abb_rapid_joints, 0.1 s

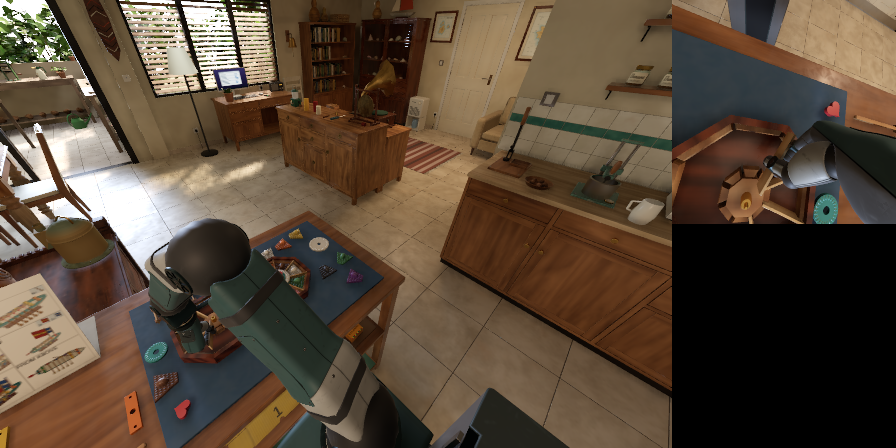R joints -18 36 106 33 -128, 557 125 933, 57 -31 -76, -60 46 -65, 0, tips 36 50 119, 20 47 121, 5 40 64. Torso joints 685. Base. Camera 2 113 1650, 57 -55 -61, -70 -72 0
MoveAbsJ [-18.1,36.0,105.6,32.6,-128.1], vmax, fine, tool0;
g_MoveTo 0.0;
Set_thumb [36.5,50.4,119.4];
Set_index [19.7,47.4,120.6];
Set_middle [5.4,40.0,64.0];
Set_torso [685.1];
Set_base [0.0,0.0,0.0];

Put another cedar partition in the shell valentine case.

MoveAbsJ [-18.1,36.6,105.5,32.1,-128.1], vmax, fine, tool0;
Set_thumb [33.1,52.9,118.9];
Set_index [19.9,45.4,119.7];
Set_middle [5.4,40.1,64.0];
